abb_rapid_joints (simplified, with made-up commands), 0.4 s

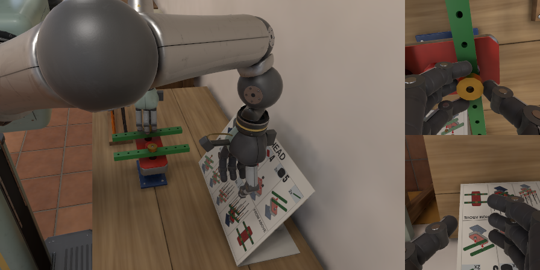R joints 134 52 -134 105 -76 23 46, 505 -357 287, -1 1 -100, 0 100 1, 34, tips 0 -26 145, 23 25 147, 0 26 147, -23 25 147. L joints 111 19 -115 129 -64 4 95, 371 63 169, 1 0 -100, 21 98 0, 25, tips 0 19 145, 23 -10 144, 0 -23 147, -23 -9 144. Torso joints 740. Base. Camera 259 -762 746, 28 76 -59, 95 -30 8
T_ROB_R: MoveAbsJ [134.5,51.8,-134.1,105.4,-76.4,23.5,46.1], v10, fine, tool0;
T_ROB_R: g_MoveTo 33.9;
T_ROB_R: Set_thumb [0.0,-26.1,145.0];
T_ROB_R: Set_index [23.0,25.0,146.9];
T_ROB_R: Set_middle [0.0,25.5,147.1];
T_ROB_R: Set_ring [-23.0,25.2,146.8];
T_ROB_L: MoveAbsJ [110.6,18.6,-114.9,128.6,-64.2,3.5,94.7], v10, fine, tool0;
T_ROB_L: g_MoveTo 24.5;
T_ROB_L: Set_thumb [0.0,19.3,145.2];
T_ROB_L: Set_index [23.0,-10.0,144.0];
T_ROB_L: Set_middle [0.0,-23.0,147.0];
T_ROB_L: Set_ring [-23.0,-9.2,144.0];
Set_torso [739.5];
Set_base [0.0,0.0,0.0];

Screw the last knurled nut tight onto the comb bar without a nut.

T_ROB_R: MoveAbsJ [134.4,51.9,-134.1,105.5,-76.3,23.3,46.2], v10, fine, tool0;
T_ROB_R: g_MoveTo 34.1;
T_ROB_R: Set_thumb [0.0,-26.5,145.1];
T_ROB_R: Set_index [23.0,25.8,146.9];
T_ROB_R: Set_middle [0.0,25.7,147.0];
T_ROB_R: Set_ring [-23.0,24.5,146.7];
T_ROB_L: MoveAbsJ [113.2,17.0,-118.0,128.1,-60.6,5.0,42.6], v40, fine, tool0;
T_ROB_L: g_MoveTo 9.6;
T_ROB_L: Set_thumb [0.0,8.6,141.8];
T_ROB_L: Set_index [23.0,-10.1,144.0];
T_ROB_L: Set_middle [0.0,-6.0,141.7];
T_ROB_L: Set_ring [-23.0,-9.7,144.4];
Set_torso [740.9];
Set_base [-0.1,0.0,0.0];
